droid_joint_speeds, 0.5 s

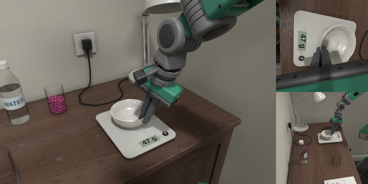R joints -39 -3 24 112 -10 29 69, 379 324 57, 13 29 -95, 39 86 32, 4. Torso joints 456. Camera -94 237 411, 85 19 -49, 22 -98 0

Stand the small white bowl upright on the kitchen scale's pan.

[0.00, 0.00, 0.00, 0.00, 0.00, 0.00, 0.00, 0.78, 0.000]
